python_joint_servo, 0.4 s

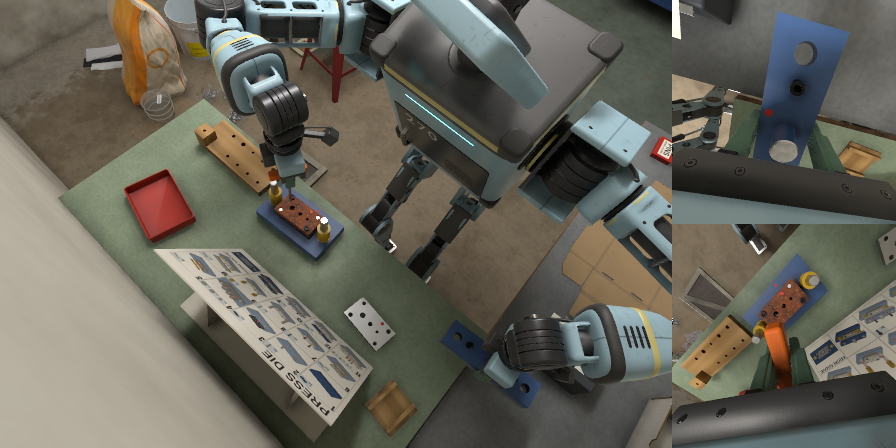R joints 122 40 -81 117 -79 100 104, 420 -151 224, -1 -1 -100, 44 90 -1, 15. L joints 128 84 -113 129 -95 81 -38, 360 387 85, 1 0 -100, 99 11 1, 56. Torso joints 425. Base. Camera 690 226 938, -34 -29 -89, -72 70 4
right.servo_j([2.129, 0.691, -1.419, 2.040, -1.373, 1.743, 1.823])
right.gripper.move(0.015)
left.servo_j([2.233, 1.466, -1.970, 2.253, -1.665, 1.417, -0.667])
left.gripper.move(0.056)
torso.move(0.425)
base.move(0.000, 0.000, 0.000)

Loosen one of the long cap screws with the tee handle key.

right.servo_j([2.077, 0.563, -1.483, 2.017, -1.453, 1.664, 2.226])
right.gripper.move(0.000)
left.servo_j([2.248, 1.469, -1.956, 2.263, -1.650, 1.438, -0.663])
left.gripper.move(0.046)
